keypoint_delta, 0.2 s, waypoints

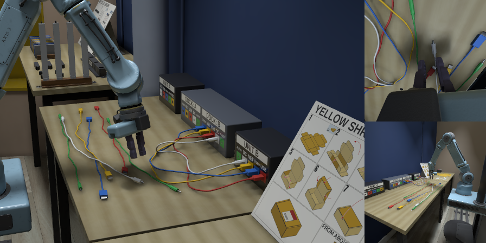R -107 528 1317, 20 96 -18, -68 0 -73, 20. Base. Camera 608, 0 32 95, 100 0 0

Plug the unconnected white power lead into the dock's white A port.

R493503491498500494495499497
